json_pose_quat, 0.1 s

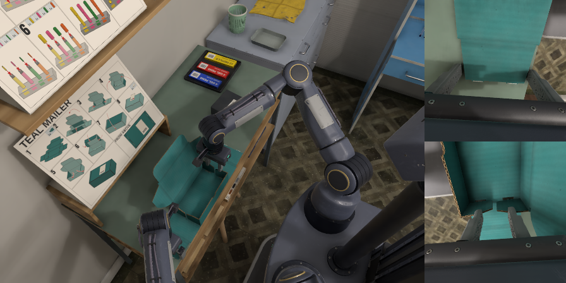R 477 -95 921, 1 -1 -100, 100 -2 1, 41. L 481 223 862, 0 0 -100, -100 2 0, 110. Base. Camera 167 392 1928, 30 -47 -83, -87 -49 -4
{"right": {"position": [0.477, -0.095, 0.921], "rotation": [0.005, 0.715, 0.699, 0.002], "gripper": 0.041}, "left": {"position": [0.481, 0.223, 0.862], "rotation": [0.001, 0.701, -0.713, -0.001], "gripper": 0.110}, "base": [0.000, 0.000, 0.000]}

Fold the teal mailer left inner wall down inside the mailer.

{"right": {"position": [0.477, -0.095, 0.909], "rotation": [0.001, 0.714, 0.700, -0.002], "gripper": 0.043}, "left": {"position": [0.481, 0.223, 0.859]}}
